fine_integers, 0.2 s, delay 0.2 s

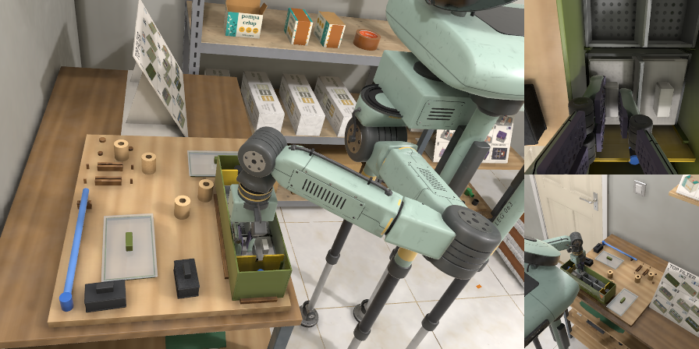R 545 174 87, 0 0 -100, -100 0 0, 11. Base. Camera 730 754 779, -24 -74 -63, -97 18 16
54531,17372,8722,-22168,22259,-57,1111,0,0,0

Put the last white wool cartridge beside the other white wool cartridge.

54523,17368,8692,-22186,22263,-43,2648,-22,17,0
